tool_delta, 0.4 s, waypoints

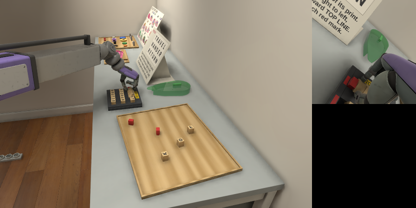R -124 524 983, -7 100 -1, 97 7 22, 6, tips 15 29 121, 15 66 123, 7 33 77, -8 29 70, -17 31 62. Base. Camera 1385, 1 53 85, 100 -1 0

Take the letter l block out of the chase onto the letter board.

R500497499483500500494t501505499i501494499m500500499r500500497l501500500
